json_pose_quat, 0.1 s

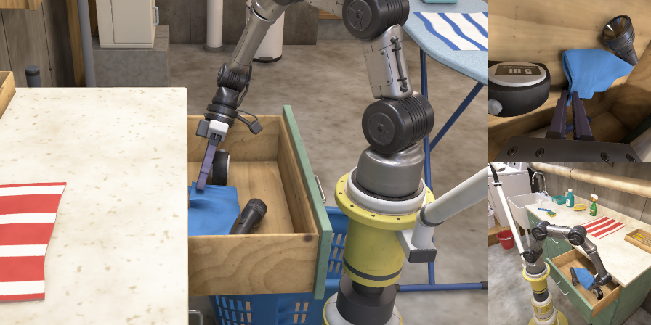R 323 -229 756, 29 49 -82, -3 87 50, 9. Camera 346 891 1473, -9 -86 -51, -100 8 4
{"arm": {"position": [0.323, -0.229, 0.756], "rotation": [0.147, 0.026, 0.955, 0.258], "gripper": 0.009}}

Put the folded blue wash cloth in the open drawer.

{"arm": {"position": [0.323, -0.239, 0.770], "rotation": [0.146, 0.026, 0.954, 0.259], "gripper": 0.028}}
